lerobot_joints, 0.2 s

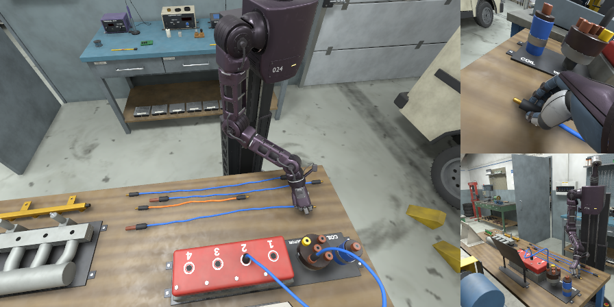R joints 1 4 -34 81 -25 -45 79, 433 -3 13, 16 33 -93, 91 -41 1, 12, tips 13 25 104, 20 50 105, 5 50 104, -8 34 54, -18 33 49. Torso joints 897. Base. Camera 638 -438 803, -58 26 -77, 42 91 -1
{"j1.pos": 1.3, "j2.pos": 3.9, "j3.pos": -33.6, "j4.pos": 80.5, "j5.pos": -25.4, "j6.pos": -45.5, "j7.pos": 78.9, "grip.pos": 15, "thumb_x.pos": 12.6, "thumb_y.pos": 25.3, "thumb_z.pos": 104.1, "index_x.pos": 19.6, "index_y.pos": 49.8, "index_z.pos": 105.3, "middle_x.pos": 5.3, "middle_y.pos": 50.1, "middle_z.pos": 103.7, "ring_x.pos": -8.4, "ring_y.pos": 34.3, "ring_z.pos": 53.7, "little_x.pos": -17.9, "little_y.pos": 32.7, "little_z.pos": 48.7, "t1.pos": 897.0, "forward.pos": 0.0, "left.pos": 0.0, "turn_left.pos": 0.0}

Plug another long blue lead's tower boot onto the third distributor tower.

{"j1.pos": 1.0, "j2.pos": 5.8, "j3.pos": -35.0, "j4.pos": 87.2, "j5.pos": -23.2, "j6.pos": -50.6, "j7.pos": 75.3, "grip.pos": 0, "thumb_x.pos": 14.5, "thumb_y.pos": 42.1, "thumb_z.pos": 98.7, "index_x.pos": 18.0, "index_y.pos": 40.1, "index_z.pos": 101.6, "middle_x.pos": 4.5, "middle_y.pos": 42.6, "middle_z.pos": 101.3, "ring_x.pos": -8.4, "ring_y.pos": 34.3, "ring_z.pos": 52.1, "little_x.pos": -17.1, "little_y.pos": 33.1, "little_z.pos": 47.5, "t1.pos": 896.7, "forward.pos": 0.1, "left.pos": -0.2, "turn_left.pos": 0.0}
